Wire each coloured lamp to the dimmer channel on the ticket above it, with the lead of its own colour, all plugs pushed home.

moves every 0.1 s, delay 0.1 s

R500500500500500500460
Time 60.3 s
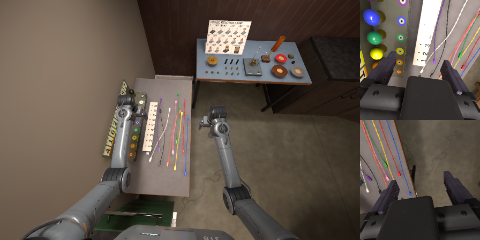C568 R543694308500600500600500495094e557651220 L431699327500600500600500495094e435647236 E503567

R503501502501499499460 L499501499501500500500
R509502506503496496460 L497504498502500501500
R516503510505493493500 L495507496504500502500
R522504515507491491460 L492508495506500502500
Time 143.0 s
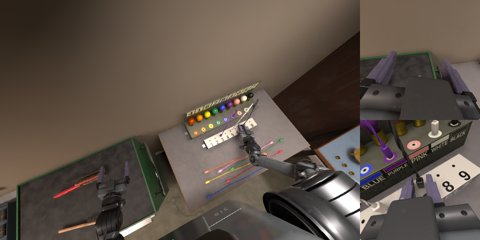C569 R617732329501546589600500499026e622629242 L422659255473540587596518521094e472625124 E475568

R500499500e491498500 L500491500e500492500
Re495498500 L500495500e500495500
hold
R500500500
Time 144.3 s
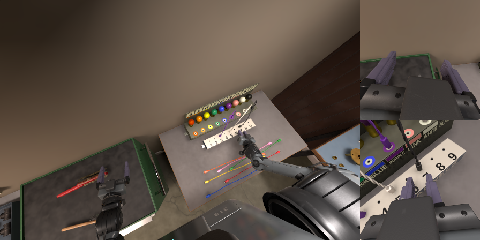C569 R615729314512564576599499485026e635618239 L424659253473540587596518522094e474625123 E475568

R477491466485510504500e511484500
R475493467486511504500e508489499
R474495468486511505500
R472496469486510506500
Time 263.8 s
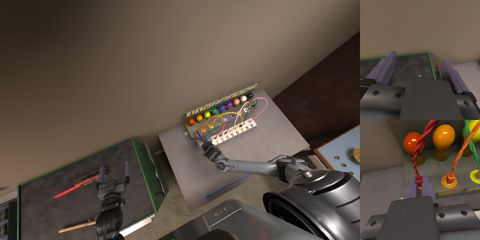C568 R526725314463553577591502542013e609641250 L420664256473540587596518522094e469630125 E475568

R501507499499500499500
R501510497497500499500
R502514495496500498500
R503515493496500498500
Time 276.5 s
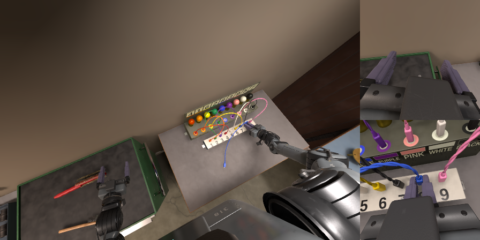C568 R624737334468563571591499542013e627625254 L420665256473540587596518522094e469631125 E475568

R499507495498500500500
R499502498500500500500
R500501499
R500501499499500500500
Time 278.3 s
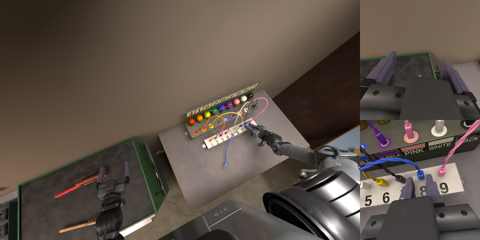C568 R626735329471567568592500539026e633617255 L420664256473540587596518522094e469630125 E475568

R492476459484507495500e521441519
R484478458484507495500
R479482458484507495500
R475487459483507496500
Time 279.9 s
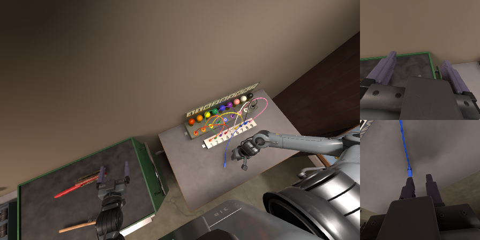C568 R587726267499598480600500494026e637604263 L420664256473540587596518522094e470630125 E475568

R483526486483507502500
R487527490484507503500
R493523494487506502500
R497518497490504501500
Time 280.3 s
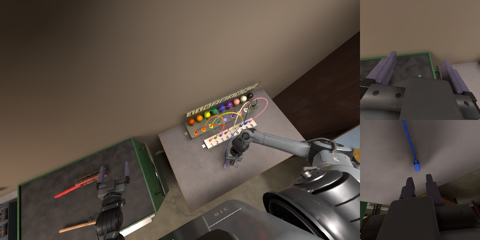C568 R579739260491588453598500481026e624625262 L420664256473540587596518522094e470630125 E475568

R499510499495502501500
hold
hold
hold
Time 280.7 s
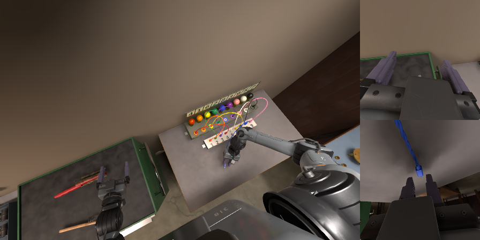C568 R578742260489585448598500478026e620628263 L420664256473540587596518522094e470630125 E475568

R500508501
R501515500
R500515499
R500511500
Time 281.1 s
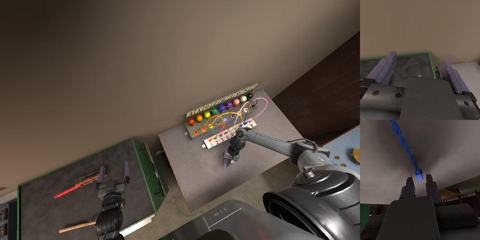C568 R578746260489585448598500479026e618630263 L420664256473540587596518522094e469630125 E475568

R500506501
hold
hold
R500500500500500500474
hold
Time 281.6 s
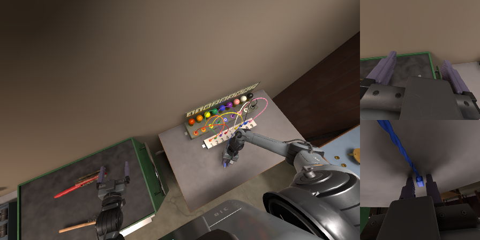C568 R578749260489585448598500479026e616632263 L420664256473540587596518522094e469630125 E475568

hold
hold
hold
hold
hold
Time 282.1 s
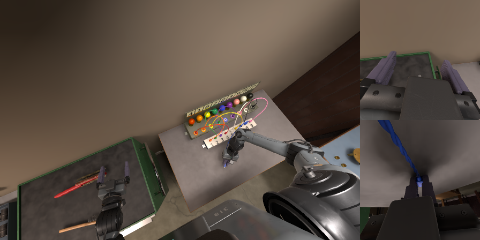C568 R578749260489585448598500479013e616632263 L420664256473540587596518522094e469630125 E475568

hold
R500493500504499499500
R501485501509497499500
R505477503513496498500
R506471505515496497500
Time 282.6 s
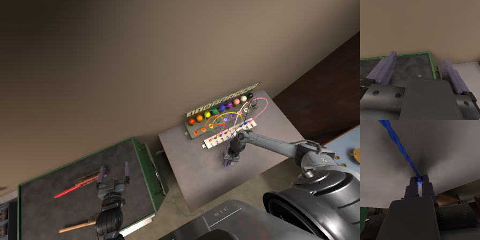C568 R579744260492589456598500482013e621628261 L420664256473540587596518522094e469630125 E475568

R507469508517495497500
R508471511517495498500
R509473515517495499500
R510474519518495499500
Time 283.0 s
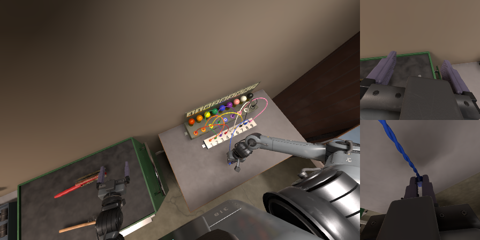C568 R582731264498598480599500489013e634613260 L420664256473540587596518522094e469630125 E475568

R510477523518495499500
R510481526518495499500
R509484530518495499500
R508487533518496500500
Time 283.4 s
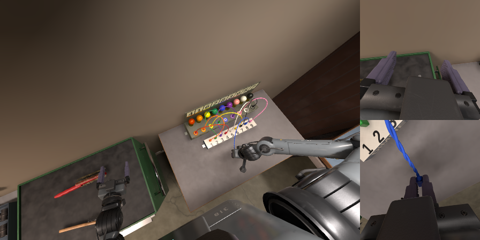C568 R587721275500600507600500497013e641597263 L420664256473540587596518522094e469630125 E475568

R506491537518496500500
R504494539518495500500
R503497540518495501500
R501500542518495501500
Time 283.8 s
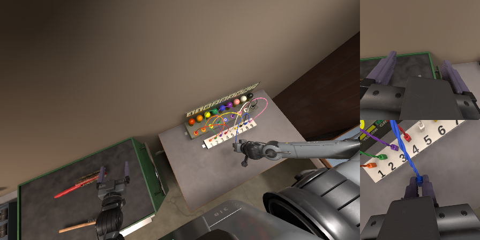C568 R589718291499594534600500504013e642592264 L420664256473540587596518522094e469630125 E475568

R499502544519495501500
R497504545519495502500
R496505546518495502500e492529490
R494506547518495502500e488532492
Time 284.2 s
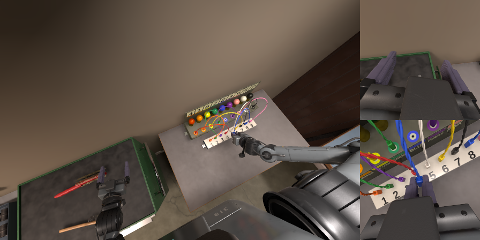C568 R589719311493581558599500512013e641600259 L420664256473540587596518522094e469630125 E475568

R493507547518495503500
R492508544516496503500
R493507539514496503500
R494506533512497503500
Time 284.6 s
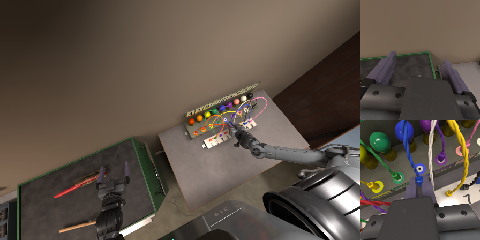C568 R586722331486563576598500519013e634614256 L420664256473540587596518522094e469630125 E475568

R496505524509498502500
R497503515506498501500
R499502507
hold
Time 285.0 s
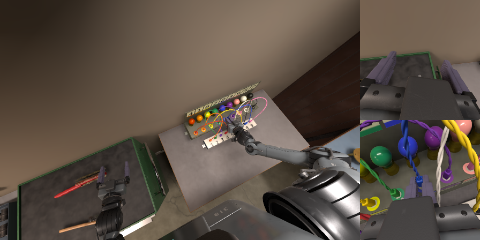C568 R584724340481553583597499522013e628623255 L420664256473540587596518522094e470630125 E475568

R500500500
hold
hold
R500502500501500501500
R499504500
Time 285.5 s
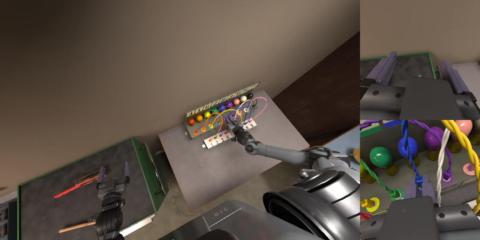C568 R584724341481553583597500522013e628624255 L420664256473540587596518522094e469630125 E475568

R498505500
R500505500
R501505499
R500506498499500499500
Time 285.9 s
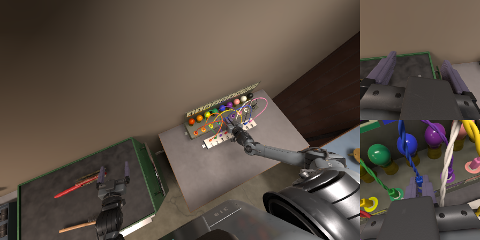C568 R584726341481552583597500522013e626626254 L420664256473540587596518522094e469630125 E475568

R500510496497500499500
R500514495496500499500
R500516493496500499500
R500516492495500499500
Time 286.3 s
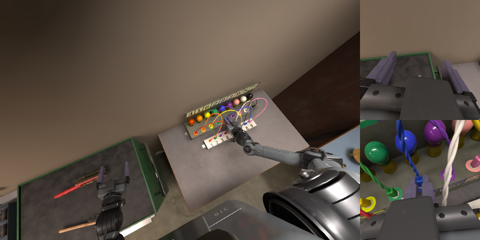C568 R584728341481553583598500522013e625627254 L420664256473540587596518522094e469630125 E475568

R500514491
R500513492
R500508495497500499500
R500502498500500500500
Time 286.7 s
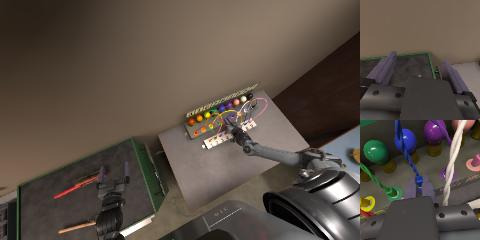C568 R584728340481553583598500522013e624628254 L420665256473540587596518522094e469631125 E475568

R500501499
hold
hold
R500501499500500500513
hold
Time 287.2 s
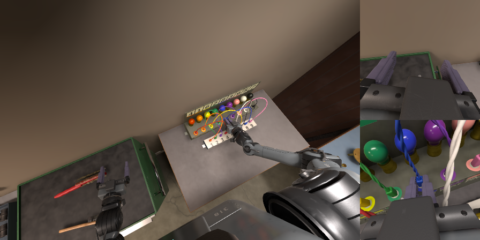C568 R584728341481552583598500522013e624628254 L420664256473540587596518522094e469630125 E475568

hold
hold
hold
hold
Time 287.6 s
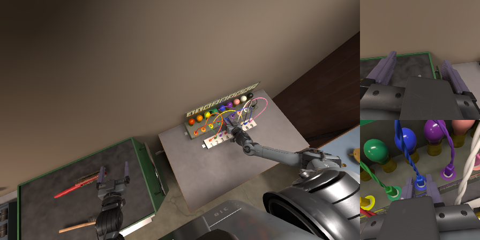C568 R584728340481553583598500522026e624628254 L420664256473540587596518522094e469630125 E475568

R502496491499499499500
R505492480497497499500
R510486469496495499500e524472501
R512481462495494499500e527464502
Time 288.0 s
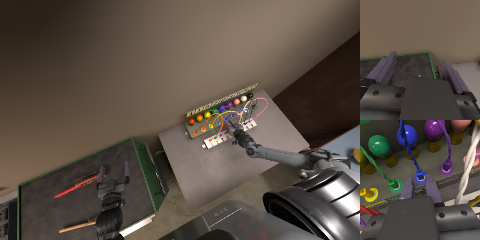C568 R585726334479555581597500525026e628624253 L420664256473540587596518522094e469630125 E475568

R514479459495494498500e525461503
R516478459495495498500
R519478460495495498500
R521478462496494499500
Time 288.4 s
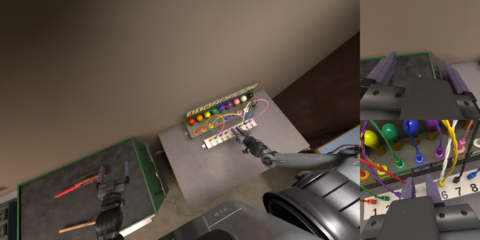C568 R592716316475562574594499533026e639607255 L420664256473540587596518522094e469630125 E475568

R522479464496494499500
R522481466496495498500
R518485473497496499500
R513490482498498500500
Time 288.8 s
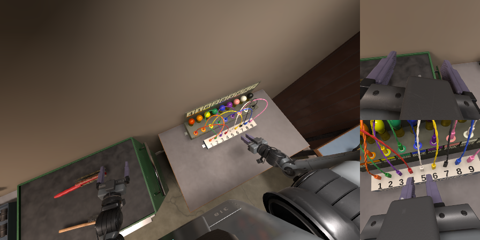C568 R602707300470568567591500541026e644590260 L420664256473540587596518522094e469630125 E475568

R507495491499499500500
hold
hold
hold
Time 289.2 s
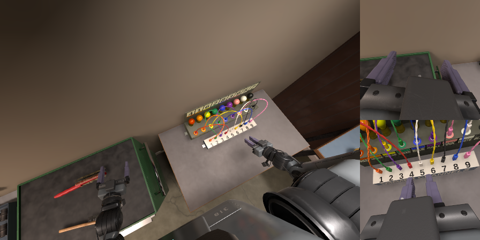C568 R604705297469569566591500542026e644586262 L420664256473540587596518522094e469630125 E475568

hold
hold
hold
hold
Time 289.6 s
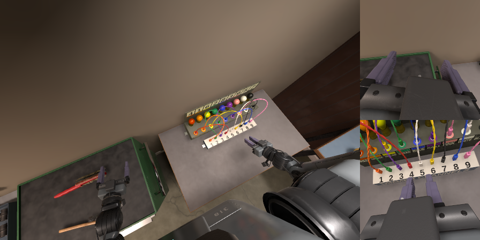C568 R604705297469569566591500542026e644586262 L420664256473540587596518522094e469630125 E475568

hold
hold
hold
hold
